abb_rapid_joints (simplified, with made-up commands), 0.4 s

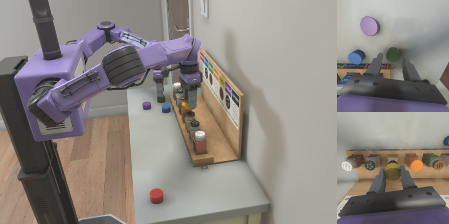R joints 122 25 63 89 -32 -96 73, 522 -92 153, -1 0 -100, -18 98 0, 39. L joints 110 65 66 119 -56 -97 72, 441 256 53, 0 0 -100, 16 99 0, 53. Torso joints 763. Base. Camera 340 -1089 660, 9 88 -47, 99 -13 -7
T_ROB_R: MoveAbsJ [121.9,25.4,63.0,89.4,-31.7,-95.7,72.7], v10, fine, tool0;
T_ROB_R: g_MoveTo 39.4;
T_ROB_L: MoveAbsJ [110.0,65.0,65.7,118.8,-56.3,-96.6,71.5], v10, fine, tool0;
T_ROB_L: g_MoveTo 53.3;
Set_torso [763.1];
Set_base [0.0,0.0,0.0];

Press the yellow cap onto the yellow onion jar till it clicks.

T_ROB_R: MoveAbsJ [121.6,25.4,62.8,89.7,-32.3,-95.0,72.6], v10, fine, tool0;
T_ROB_R: g_MoveTo 29.4;
